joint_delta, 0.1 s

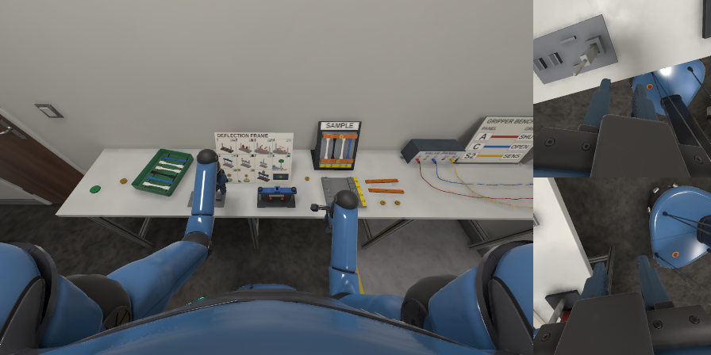R joints 10 -4 114 0 -110 83, 400 -270 132, 0 0 -100, -100 4 0, 40. L joints 1 22 86 0 -108 -29, 564 223 162, 0 -1 -100, -47 -88 1, 30. Torso joints 830. Base. Head 0 54. Camera 104 0 897, 59 0 -81, 0 -100 0

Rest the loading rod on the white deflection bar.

L517495504500502573500 B500500500
